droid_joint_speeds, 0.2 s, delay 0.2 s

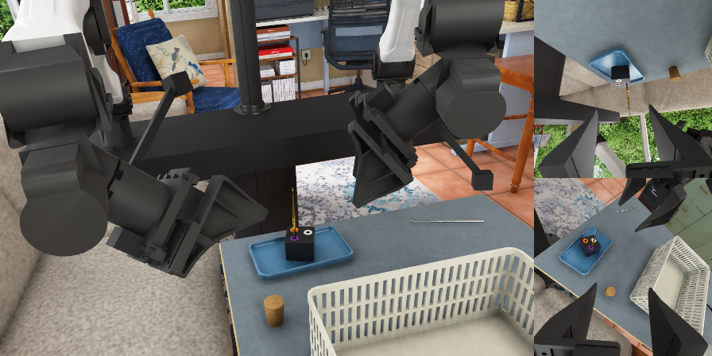R joints 6 54 57 70 45 59, 501 -105 918, -8 70 -71, 82 45 35, 75. L joints 18 41 77 68 41 -96, 430 74 879, -30 -70 -65, 93 -38 -2, 75. Camera 907 -135 1163, -88 14 -46, 20 98 -8

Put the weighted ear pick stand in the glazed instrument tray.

[0.00, 0.00, 0.00, 0.00, 0.00, 0.00, 0.00, 0.00, 0.00, 0.00, 0.01, 0.00, 0.00, 0.00]
